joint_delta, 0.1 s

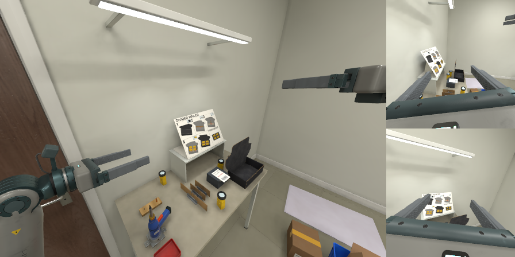R joints 16 85 51 136 -104 82 45, 449 -480 1534, 99 -3 -13, -4 -100 -2, 128. L joints 37 14 -4 133 -115 81 9, 581 48 1294, 51 -85 -13, -82 -53 21, 128. Torso joints 807. Base. Camera 145 -33 1569, 88 -27 -39, -29 -96 0

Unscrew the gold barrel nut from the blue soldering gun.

R499501499500499500501500 B500501499
